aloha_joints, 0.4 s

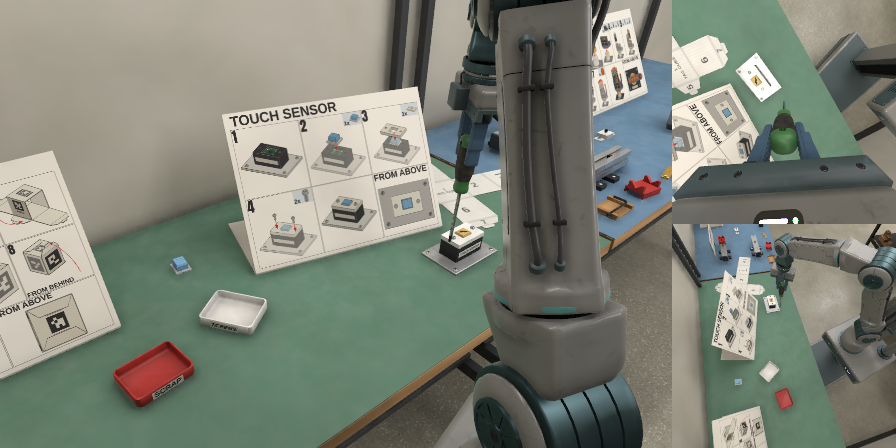R joints 31 21 -32 94 14 71 67, 342 -399 259, 2 5 -100, -72 69 2, 31. Torso joints 460. Base. Camera 29 374 636, 50 -67 -54, -79 -61 2
[0.549, 0.362, -0.554, 1.636, 0.244, 1.234, 1.172, 0.28, 0.460, 0.000, 0.000, 0.000]

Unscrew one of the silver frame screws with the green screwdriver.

[0.518, 0.523, -0.712, 1.465, 0.355, 1.295, 1.877, 0.24, 0.460, 0.000, 0.000, 0.000]
